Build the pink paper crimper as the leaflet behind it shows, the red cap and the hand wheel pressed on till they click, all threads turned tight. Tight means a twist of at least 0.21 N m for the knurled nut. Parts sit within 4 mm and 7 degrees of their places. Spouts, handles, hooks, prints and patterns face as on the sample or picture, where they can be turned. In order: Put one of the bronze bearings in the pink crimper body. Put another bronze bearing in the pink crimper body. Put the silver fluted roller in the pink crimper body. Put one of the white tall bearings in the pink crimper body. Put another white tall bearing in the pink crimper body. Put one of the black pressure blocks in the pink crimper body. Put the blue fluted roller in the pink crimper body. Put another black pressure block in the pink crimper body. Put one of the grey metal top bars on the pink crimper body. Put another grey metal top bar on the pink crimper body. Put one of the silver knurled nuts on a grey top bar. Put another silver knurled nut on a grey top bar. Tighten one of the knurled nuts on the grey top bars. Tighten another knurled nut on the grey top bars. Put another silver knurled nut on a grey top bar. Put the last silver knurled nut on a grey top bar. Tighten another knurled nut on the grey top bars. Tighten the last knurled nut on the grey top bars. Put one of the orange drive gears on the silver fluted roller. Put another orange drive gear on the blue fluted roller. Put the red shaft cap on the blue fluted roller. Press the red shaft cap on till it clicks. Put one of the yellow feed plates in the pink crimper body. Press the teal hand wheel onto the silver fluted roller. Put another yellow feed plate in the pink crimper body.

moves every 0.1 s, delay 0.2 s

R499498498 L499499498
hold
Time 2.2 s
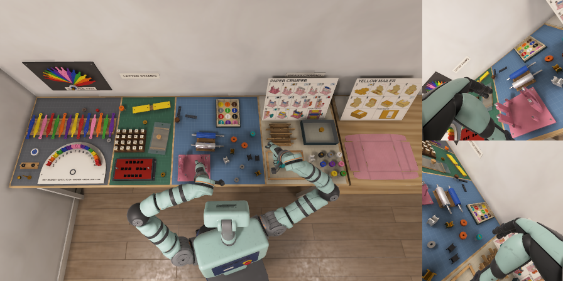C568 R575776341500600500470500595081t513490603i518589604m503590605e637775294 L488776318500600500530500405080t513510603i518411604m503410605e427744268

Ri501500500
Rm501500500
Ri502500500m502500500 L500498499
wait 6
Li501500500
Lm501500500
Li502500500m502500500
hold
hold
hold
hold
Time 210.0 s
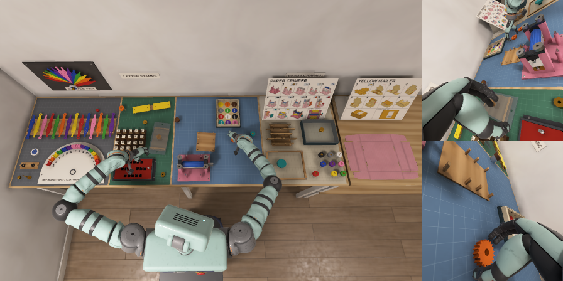C568 R537851393517597515436499576053t512507604i520572605m506572605e576788305 L406805348499600500436500423037t513486604i520436605m505436605e347753273

R500499499t500507500i500495500m500495500
hold
Rt500505500i500495500m500495500
Rt500504500i500495500m500495500
Rt500504500i500495500m500495500
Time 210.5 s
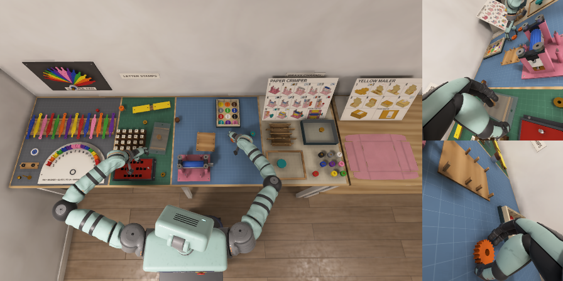C568 R537851393517597515436499577043t512512604i520568605m506568605e576788305 L406805348499600500436500423037t513486604i520436605m505436605e347753273

Ri500495500m500495500
Rt500503500i500495500m500495500
Ri500498500m500498500
Rt501515497i499494498m500495498
R501498499t502525493i499490497m499491496
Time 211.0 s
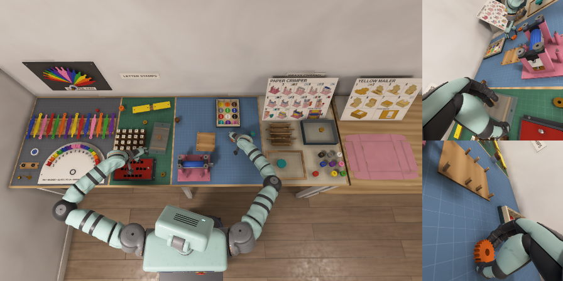C568 R537851393517597515436499577035t512515604i520562606m506562605e576788305 L406805348499600500436500423037t513486604i520436605m505436605e347753273

R501491499t503527492i499488497m499489496e500493502
R500483498t503526492i499486497m500487496
R500472498498501500500i498486497m500487496
R500464499496503502500
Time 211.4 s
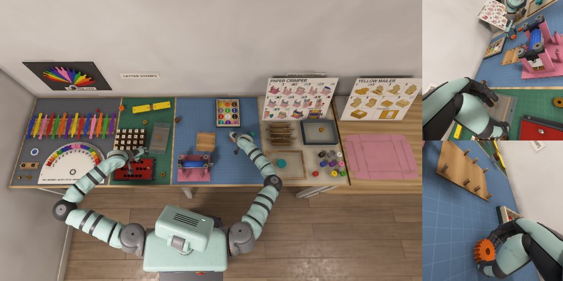C568 R538849393517597515436499577031t513518604i521562605m505561605e576786305 L406805348499600500436500423037t513486604i520436605m505436605e347753273

R501465500492507504500
R501469500489510506500
R500475499488510508500
R499480497488510508500
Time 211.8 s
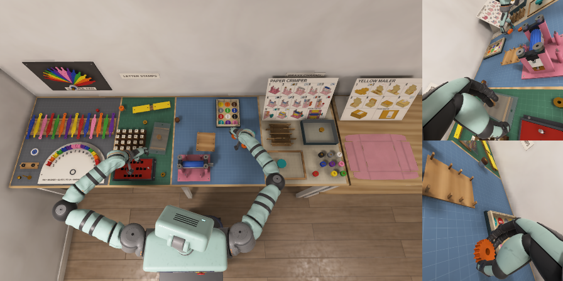C568 R538835393513599505442504581031t513517604i520561605m505561605e577779306 L406805348499600500436500423037t513486604i520436605m505436605e347753273

R497485494489510509500
R496489490490510510500
R495492485491510512500
R494495483492510513500
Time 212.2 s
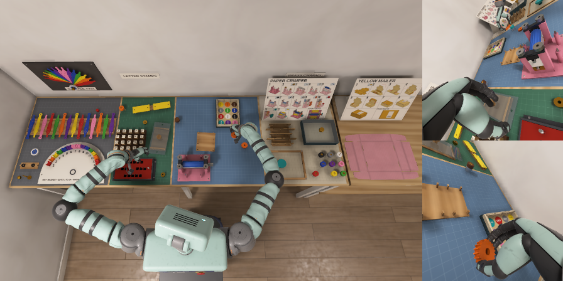C568 R536828390499599486454512588031t513517604i520561605m505561605e575775308 L406805348499600500436500423037t513486604i520436605m505436605e347753273

R494497482493509513500
R493497481493509513500
R492498481492509513500
R492498481492509513500
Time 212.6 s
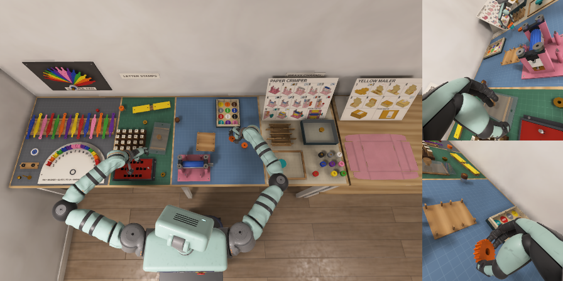C568 R532826383477594477465514592031t513517604i520561605m505561605e579775305 L406805348499600500436500423037t513486604i520436605m505436605e347753273

R493498481492509513500
R493497481492509513500
R492498481493510514500
R492498481493510514500e511501488
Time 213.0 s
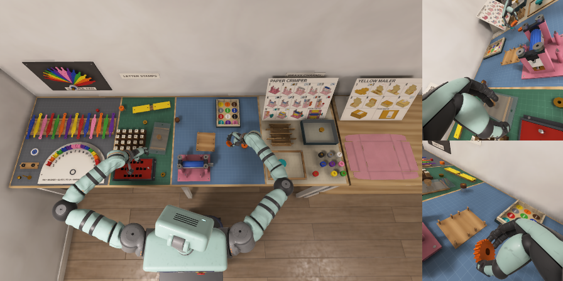C568 R528826375455584471475520595031t513517604i520561605m505561605e585776300 L406805348499600500436500423037t513486604i520436605m505436605e347753273

R492498481492509513500
R492498481492509513500
R492498481493509513500
R492499480493509513500
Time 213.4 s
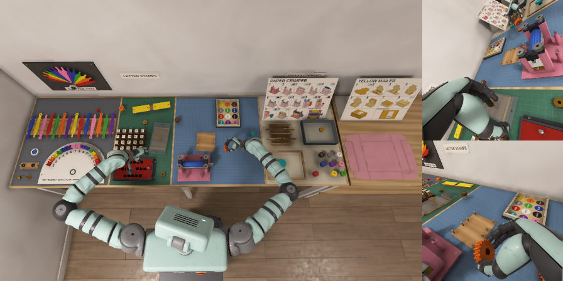C568 R524825367435570470485526595031t513517604i520561605m505561605e591776294 L406805348499600500436500423037t513486604i520436605m505436605e347753273

R492499480492509513500
R492498480492509513500
R492498480493509513500
R492499480493509513500
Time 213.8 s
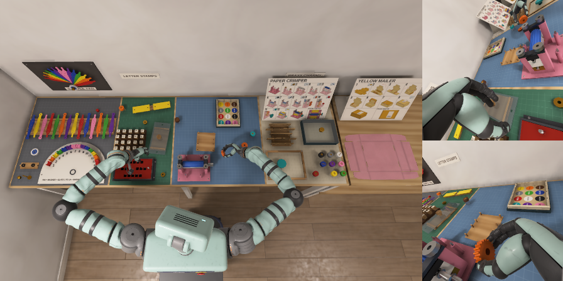C568 R519824359418552474493535593031t513517604i520561605m505561605e595777287 L406805348499600500436500423037t513486604i520436605m505436605e347753273

R491501481492509513500
R491504481493509513500
R491512482494508512500
R492521485494507510500
